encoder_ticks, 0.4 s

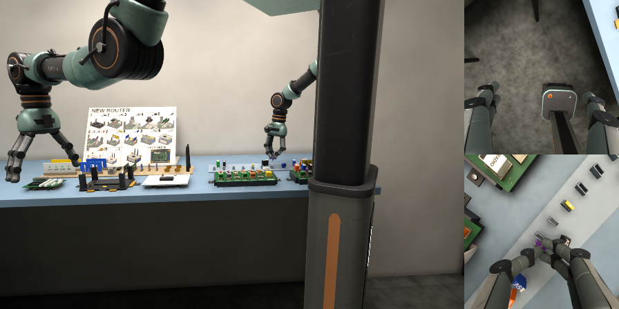R joints -32 51 81 61 -47 1, 249 -539 61, 11 5 -99, 97 -23 9, 0, tips 0 -7 145, 12 7 147, -12 3 145. L joints 24 0 69 0 -93 90, 544 237 155, 0 0 -100, 0 -100 0, 126, tips 0 75 145, 12 -74 147, -12 -74 147. Torso joints 937. Base. Camera -186 606 334, 48 -85 -21, -87 -49 -1
1683,2630,2969,2745,1513,2063,0,0,-7,145,12,7,147,-12,3,145,2319,2048,2833,2048,992,3072,126,0,75,145,12,-74,147,-12,-74,147,937,0,0,2048

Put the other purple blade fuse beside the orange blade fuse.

1652,2661,3062,2706,1477,1849,0,0,-4,144,12,0,144,-12,2,145,2319,2049,2833,2048,992,3072,126,0,75,145,12,-74,147,-12,-74,147,937,0,0,2048
